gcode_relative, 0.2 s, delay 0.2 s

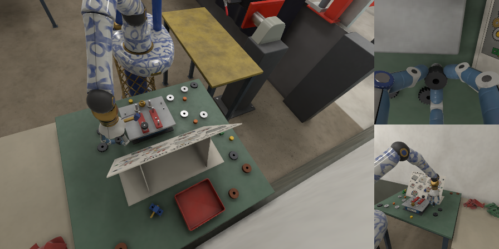R 541 -237 47, 0 -1 -100, 89 -46 1, 24, tips 0 -21 146, 17 9 146, -17 10 146. Base. Camera 914 -191 725, -42 31 -85, 42 90 12

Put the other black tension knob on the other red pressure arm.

G91 G1 X-0.8 Y4.8 Z19.0 A0.0 B0.4 C14.7 S9.0
